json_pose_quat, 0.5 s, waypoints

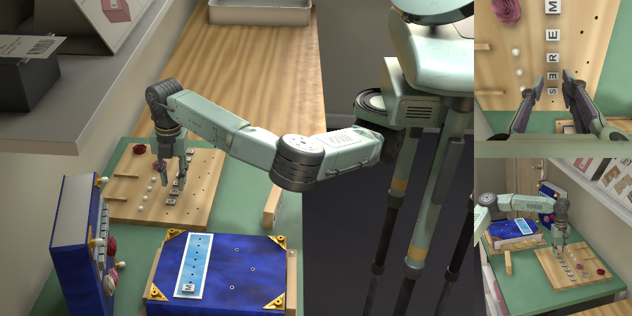R 740 82 69, 0 1 -100, -100 4 0, 34. Base. Camera 473 1080 867, 8 -81 -58, -100 -10 -1
{"arm": {"position": [0.740, 0.082, 0.069], "rotation": [0.003, -0.691, 0.722, 0.002], "gripper": 0.034}, "base": [0.000, 0.000, 0.000]}

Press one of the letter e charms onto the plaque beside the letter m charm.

{"arm": {"position": [0.740, 0.082, 0.063], "rotation": [0.003, -0.691, 0.723, 0.000]}, "base": [0.000, 0.000, -0.001]}
